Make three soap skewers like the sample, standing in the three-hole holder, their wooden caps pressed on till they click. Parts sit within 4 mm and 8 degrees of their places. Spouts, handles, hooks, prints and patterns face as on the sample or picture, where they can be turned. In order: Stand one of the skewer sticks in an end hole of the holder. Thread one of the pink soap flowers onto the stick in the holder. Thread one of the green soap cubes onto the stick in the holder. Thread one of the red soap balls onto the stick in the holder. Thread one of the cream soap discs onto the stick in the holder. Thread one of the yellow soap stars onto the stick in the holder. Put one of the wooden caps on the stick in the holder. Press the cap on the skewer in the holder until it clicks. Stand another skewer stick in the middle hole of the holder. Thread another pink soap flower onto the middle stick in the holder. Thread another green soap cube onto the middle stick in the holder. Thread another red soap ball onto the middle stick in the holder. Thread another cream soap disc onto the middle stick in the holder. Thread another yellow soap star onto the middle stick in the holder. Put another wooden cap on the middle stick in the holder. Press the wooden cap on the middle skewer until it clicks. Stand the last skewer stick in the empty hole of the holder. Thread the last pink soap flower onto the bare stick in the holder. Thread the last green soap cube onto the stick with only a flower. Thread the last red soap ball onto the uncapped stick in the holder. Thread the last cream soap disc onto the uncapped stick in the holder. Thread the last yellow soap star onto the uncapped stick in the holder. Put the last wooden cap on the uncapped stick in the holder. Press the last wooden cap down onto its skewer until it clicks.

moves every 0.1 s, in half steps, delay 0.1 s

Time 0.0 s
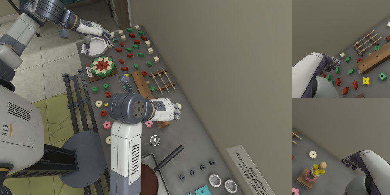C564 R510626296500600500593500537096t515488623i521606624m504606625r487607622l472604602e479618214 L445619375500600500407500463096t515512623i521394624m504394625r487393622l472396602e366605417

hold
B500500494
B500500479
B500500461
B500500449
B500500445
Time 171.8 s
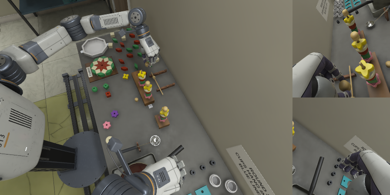C564 R509622251500600500593500537070t515505624i521589626m504590626r488590621l472592608e451595168 L500645375494600494434500575009t515472625i515438626m506456572r490460564l478460558e410615405

L478480453499476501500
L484500461500484500500
L490508478
L497504492
hold
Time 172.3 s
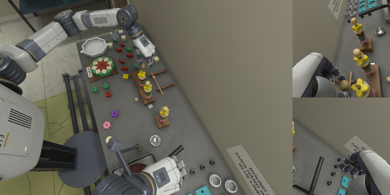C564 R509622250500600500593500537070t515505624i521589626m504590626r488590621l472592608e451595168 L495639366495600494421500562009t515472625i515438626m506456572r490460564l478460558e405612408

hold
L492502490
L485506481500500503500
L484510482
L491512489501500501500
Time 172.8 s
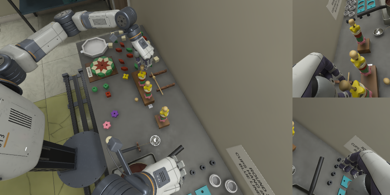C564 R509622251500600500593500537070t515505624i521589626m504590626r488590621l472592608e451595168 L494640364494600493421499562009t515472625i515438626m506456572r490460564l478460558e404612408

L496512496
L499512499
L499512499
L499510499
hold
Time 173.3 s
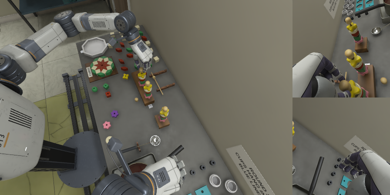C564 R509622251500600500593500537070t515505624i521589626m504590626r488590621l472592608e451595168 L492643362493600494421499562009t515472625i515438626m506456572r490460564l478460558e403613409

L500502500
hold
hold
hold
Lt500498500i500501500
L500502500t501500500i500501500
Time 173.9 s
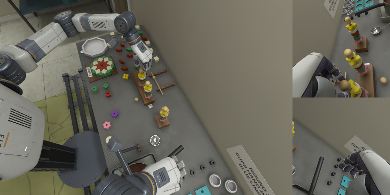C564 R509622251500600500593500537070t515505624i521589626m504590626r488590621l472592608e451595168 L492643362494600494421499562009t515472625i515438626m506456572r490460564l478460558e403614409

Lt500502500i500498500
L500498500t500504500i500496500
L500482500501500499500t500506499i500491499m500500501r500500501
L500466500504500496500t500503499i500493499l500500501
L500464497508500491500t500499500i500497500m500500502r500500502
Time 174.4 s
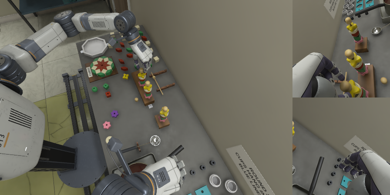C564 R509622251500600500593500537070t515505624i521589626m504590626r488590621l472592608e451595168 L492641362494600495421499562017t515477624i515432626m506456573r490460564l478460558e403613409

L500474497509500490500t500498500
L499488499507500493500i500501500l501501501
hold
hold
hold
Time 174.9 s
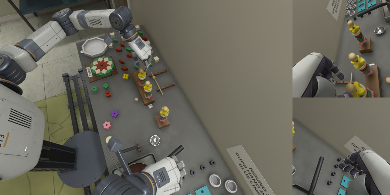C564 R509622251500600500593500537070t515505624i521589626m504590626r488590621l472592608e451595168 L492637362500600500421500562016t515475624i515431626m506456574r490460566l479461560e403611409

Lt500496500i500505500
L500502500
L500504500i500505500
Lt500497500i500506500
L500502500t499497500i500506500
L500502500t499497500i500506500
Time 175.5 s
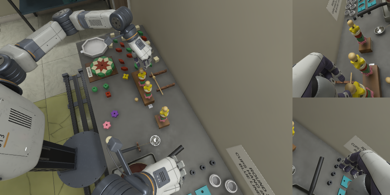C564 R509622251500600500593500537070t515505624i521589626m504590626r488590621l472592608e451595168 L492637362500600500421500562009t516471624i516437626m506456574r490460566l479461560e403612409

Lt500497500i501506500
L501502501t500497500i501506500
Lt500496500i501506499
L500502500t500496500i500505499
Lt500496500
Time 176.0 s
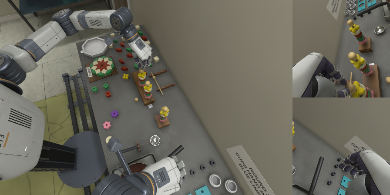C564 R509622251500600500593500537070t515505624i521589626m504590626r488590621l472592608e451595168 L493638362500600500421500562000t515466624i517447626m506456574r490460566l479461560e403612409

L499502501t500496500i500501500
L500504500t500496500
L500508500t500496500
L500510500t500495500
L500510500t500498499i500502499
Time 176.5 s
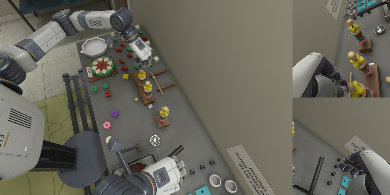C564 R509622251500600500593500537070t515505624i521589626m504590626r488590621l472592608e451595168 L493639362500600500421500562000t515461624i517448626m506456574r490460566l479461560e402612409

L500510500t500494498i501507498m500500499r500500499l500500499
L499514501501500501500t501493497i502509497m500500497r500500497l500500498
L499518501l500500497
L499522501t501492497i501509497m500500497r500500497
L499526501t501490497i501510497m500500497r500500497l501499497
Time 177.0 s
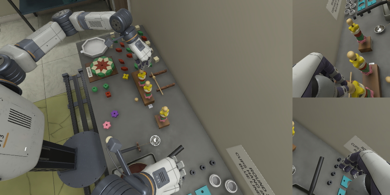C564 R509622250500600500593500537070t515505624i521589626m504590626r488590621l472592608e451595168 L492639362500600500421500561000t515461624i517449626m506456572r490460564l479461558e402612410

L500528503t501492498i501507498m500500497
hold
Lm500500498r499499498l500499499
L502520504
L502514504
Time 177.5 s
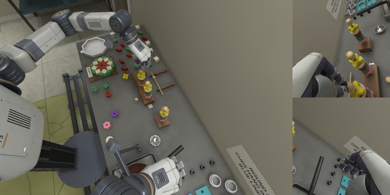C564 R509622250500600500593500537070t515505624i521589626m504590626r488590621l472592608e451595168 L492640362501600500421501561000t514461624i517450625m506456568r491460561l479460555e402613410

L503510503
L501506501
L500504500
L499502501
L500500500
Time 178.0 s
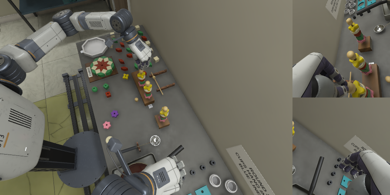C564 R509622250500600500593500537070t515505624i521589626m504590626r488590621l472592608e451595168 L492640362500600500421500561000t514461624i517450625m506456567r490459559l479459554e402613409

L501496501i500505498m500500501r500500501l500500501
L501488501i501506498
L500480500t501495499i500502499m500500502r500500502l500501501e503486500
L499472499t501494499m500500503r500500502l501501502
L500468500r500500502
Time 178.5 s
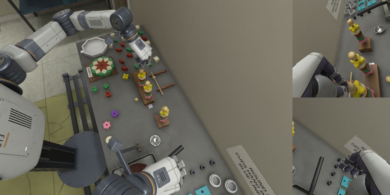C564 R509622251500600500593500537070t515505624i521589626m504590626r488590621l472592608e451595168 L493637362500600500421500562000t514461625i517451625m506456568r490459561l478460555e403611409

L500476500t501495499i500500501m500500502r500500502l500500502
Lt501496499i500499500m500500502r500500502l500500502
Lt501489497i501507498m500500502r500500502
Lt501489497i501510497m500500497r500500497l501499498
Lt501493498i501506498m500500497r500500497
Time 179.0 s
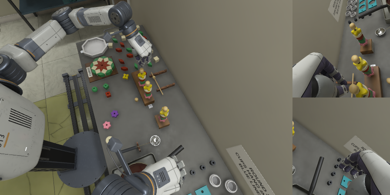C564 R509622251500600500593500537070t515505624i521589626m504590626r488590621l472592608e451595168 L492633362500600500421500562000t515459625i517448626m506456572r490459564l478460558e404609409

L504506504501496501500t501496499i501504499r500500498l500500498
L515514511506490503500t501504500i499494501m500500502r500500502l500501501
L527524521510482507500t501513499i498482502m500500504r500501503l501502503
L538534529515474511500t501515499i498481501m500500505r500501503l500501504
L544542535518468513500i498483500r500500502l500500502
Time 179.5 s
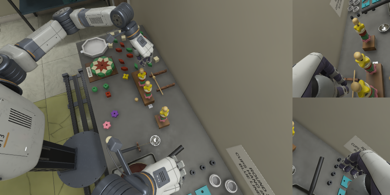C564 R509622251500600500593500537070t515505624i521589626m504590626r488590621l472592608e451595168 L494634364498600502418497558000t514462625i517448626m506456570r490459563l479460556e405609408

L546542536519468512500r500500502l500500501
L543544536519468512500i500498498
L540546533520468513500r500500501
L537552528520466513500
L532556524519466512500
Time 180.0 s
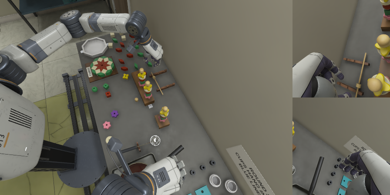C564 R509622251500600500593500537070t515505624i521589626m504590626r488590621l472592608e451595168 L505646374483597516407479529016t515475624i515431625m506456574r490460566l479461559e416609402

L528562520519466512500e542504465
L522564517520468513500e538504464
L518568513522468512500
L516570509519468512500
L515572508519468512500t500499500
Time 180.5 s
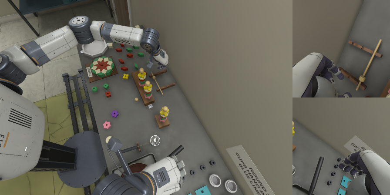C564 R509622251500600500593500537070t515505624i521589626m504590626r488590621l472592608e451595168 L511661379466591525406466497017t515476624i515431625m506456574r490460566l479461559e426611393

L513570509519468512500
L510562507518472510500
L507548504512480508500
L506528503509488505500
L503514503
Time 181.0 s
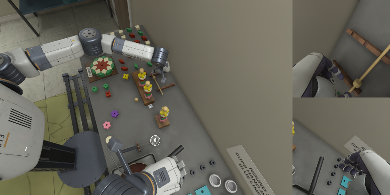C564 R509622250500600500593500537070t515505624i521589626m504590626r488590621l472592608e451595168 L514677381451583527414459469016t515475624i515431625m506456574r490460566l479461559e436617380

hold
L500500500
hold
L499500499i500499500
L494510497t500496499i500504499m500500499r500500499
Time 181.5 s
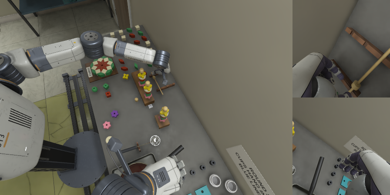C564 R509622251500600500593500537070t515505624i521589626m504590626r488590621l472592608e451595168 L514679382450582527415459466016t515475624i515431625m506456574r490460566l479461559e437618378

L490522496t500501500i500499500m499500500r500499500
L488528495t500496499i500504499m500500499r500500499
L490526496t500492498i501508498m500500497r500500497l501499498
L491522498500498500500t501487497i502512497l501500497
L494514497i501509498m500500497r500500497l501500497
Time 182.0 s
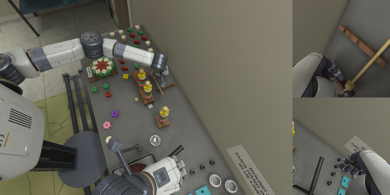C564 R509622251500600500593500537070t515505624i521589626m504590626r488590621l472592608e451595168 L512683381450582527415459466009t515470623i516435624m506456573r490460565l479461559e436620379

L497506497t500509502i499492502m500500502r500500502l500500502
L499506499t500511503i498489503r500500502l500500502
Lt500512503i498489503
Lt500504501i499497501m500500502r500500502l500500501
Lt500499500m500500501
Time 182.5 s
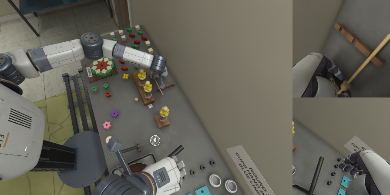C564 R509622251500600500593500537070t515505624i521589626m504590626r488590621l472592608e451595168 L511685380449582527415459465017t515476625i515430626m506456573r490460565l479461559e436621379

Lt500491499i500506499
L500500500i500507500
L500504500
L497504500t500496500i501506500
Lt500502500i501507500
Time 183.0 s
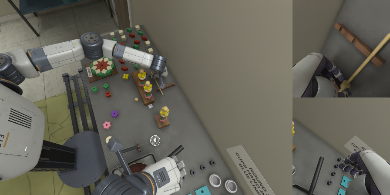C564 R509622250500600500593500537070t515505624i521589626m504590626r488590621l472592608e451595168 L511686380450582527415459465008t515470624i515436626m506457574r490460566l479461559e436621379

Li501507500
Lt501496499i501505498r500500499
Lt501489498i501510496m500500498r500500498l500500498
L500498500t501484496i502514494m500500497r500500497
L503486500m500500497r500500497l501500497
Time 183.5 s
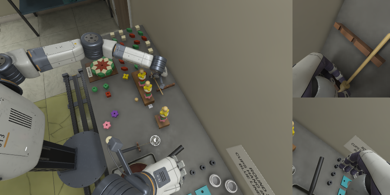C564 R509622251500600500593500537070t515505624i521589626m504590626r488590621l472592608e451595168 L511686380450582527415459465006t515470624i516441626m506456574r490460566l479461559e435621380

L509474502499500499500t501485496i502515495m500500497r500500497e506478500
L506466505490502496500m500500497r500500497l501499497e494478516
L498464509480502493500m500500497r500500497
L485470511470502489500m500500497r500500497l500500498
L479476511464502486500m500500497r500500497l500500498
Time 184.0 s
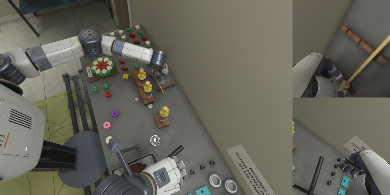C564 R509623250500600500593500537070t515505624i521589626m504590626r488590621l472592608e451595168 L512680381452585522414459469005t515469625i516441626m507456569r491460561l479460555e434618383

L474482508463502488500
L472484507461502489500t502485495m500500497r499499498l500499498
L472484507461502489500
L474484508461502486500
L472486507461502486500i503514495m500499498r500499499l500499499
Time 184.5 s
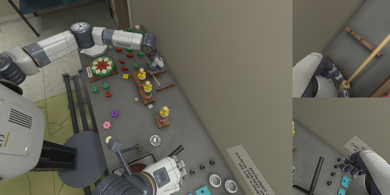C564 R509622251500600500593500537070t515505624i521589626m504590626r488590621l472592608e451595168 L506676382460592497410461482005t515468624i516441626m507456565r490460558l479460552e421619396

L472486507461502486500
L472486507461502486500
L474486508463502488500r500498499e452510527
L474488508463502488500e454508524
L474488508461502486500
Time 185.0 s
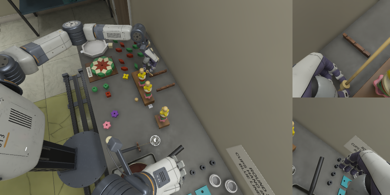C564 R509622251500600500593500537070t515505624i521589626m504590626r488590621l472592608e451595168 L499672383472589465405469497005t515468624i517441626m507455563r490458556l478459551e407623405

L472490507461502486500
L472490507463502488500
L472492507461502489500
L473494506460502488500
L473498506461502486500
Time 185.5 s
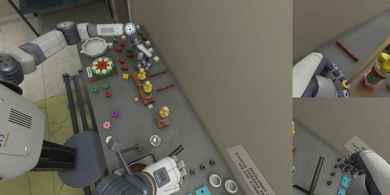C564 R509622251500600500593500537070t515505624i521589626m504590626r488590621l472592608e451595168 L493668383480575437402480507005t515468624i517441626m507455563r490457556l478459551e397627409

L473504506463502488500
L473508506463502488500
L475512504463502488500
L478512504468502490500
L485512502477502493500
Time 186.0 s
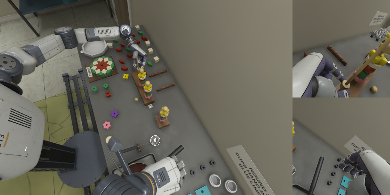C564 R509622251500600500593500537070t515505624i521589626m504590626r488590621l472592608e451595168 L486668384486553416401495513005t515468624i517441626m507455563r490457556l478459551e390635409

L492506500487500496500
hold
hold
hold
L500502500t503485496i501514495
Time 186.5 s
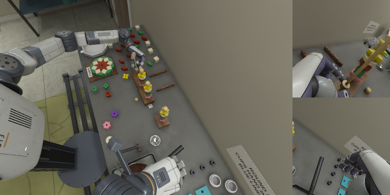C564 R509622250500600500593500537070t515505624i521589626m504590626r488590621l472592608e451595168 L484669384488544411401500514005t515468624i517441626m507455563r490457556l478459551e389638408

L497504500
L497506500
L497506500
L499506501
L499506501
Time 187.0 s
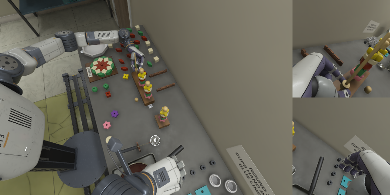C564 R509622251500600500593500537070t515505624i521589626m504590626r488590621l472592608e451595168 L484670384488544411401500514005t516468625i516441626m507455563r490457556l478459551e389638408

L500506500
L499506499
L500506500
L500504500
L500504500
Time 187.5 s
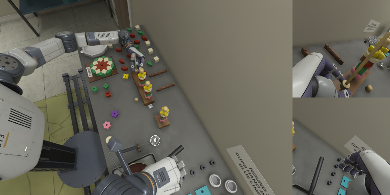C564 R509622251500600500593500537070t515505624i521589626m504590626r488590621l472592608e451595168 L483672384488544411401500514005t516468625i516441626m507455563r490457556l478459551e389639407

L500500500
hold
hold
hold
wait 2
L500498500t500485495i502513495
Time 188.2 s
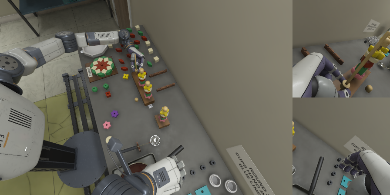C564 R509622250500600500593500537070t515505624i521589626m504590626r488590621l472592608e451595168 L484672384488544411401500514005t516468625i516441626m507455563r490457556l478459551e389639407

L500496500t500487496i502511496
L503496500t500488497i501510497
Lt501490497i501509497
Lt501491497
Li501509497
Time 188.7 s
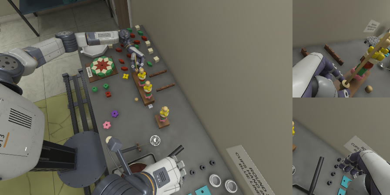C564 R509622250500600500593500537070t515505624i521589626m504590626r488590621l472592608e451595168 L484671384488544411401500514005t515468624i515440626m507455563r490457556l478459551e389639407

Lt501492498i501508498
hold
hold
L501500499m500500501r500500501
Ll500500501
L501502499t500493498
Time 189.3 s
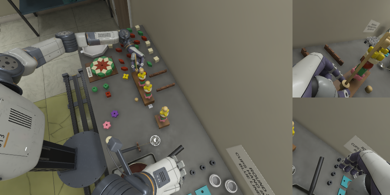C564 R509622251500600500593500537070t515505624i521589626m504590626r488590621l472592608e451595168 L484671384488544411401500514006t515468624i515439626m507455563r490457556l478459551e389639407

L501504499
L500506500
hold
L500504500
L500504500
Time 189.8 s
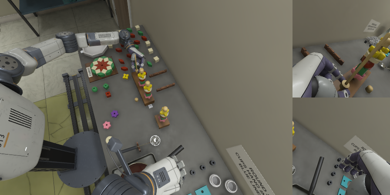C564 R509622250500600500593500537070t515505624i521589626m504590626r488590621l472592608e451595168 L484672384488544411401500514006t514468624i515440626m507455564r490457557l478458552e390639407

L500508500
L500510500
L500512500500500497500
L500512500
L500512500
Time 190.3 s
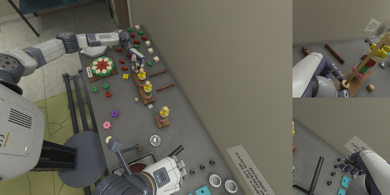C564 R509622250500600500593500537070t515505624i521589626m504590626r488590621l472592608e451595168 L484674384488544411401501514006t514468624i515440626m507455564r490457557l478458552e390640407

L500510500
L500510500
L500512500500500497500
L500512500
L500512500
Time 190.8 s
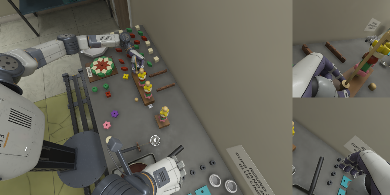C564 R509622250500600500593500537070t515505624i521589626m504590626r488590621l472592608e451595168 L484677384488544411401502514006t515468624i515440626m507455564r490457557l478458552e390642406

L500508500
hold
hold
hold
Lt501496499i501504499
L500502500t501500500i500501500
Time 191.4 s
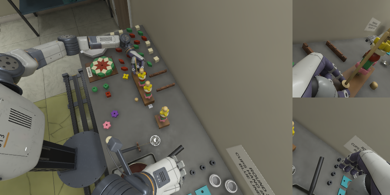C564 R509622250500600500593500537070t515505624i521589626m504590626r488590621l472592608e451595168 L484678384489544411401502514006t515468624i515440626m507455564r490457557l478458552e391643405

Lt500502500i500498500
L500500503t499504500i499496500
L504490517t499510500i499488499m500500502r500501502l500500501
L502480534t500521500i500478499m500502504r500502503l501502503
L485470549503504497500t501517500m500503505r500503504l500501503
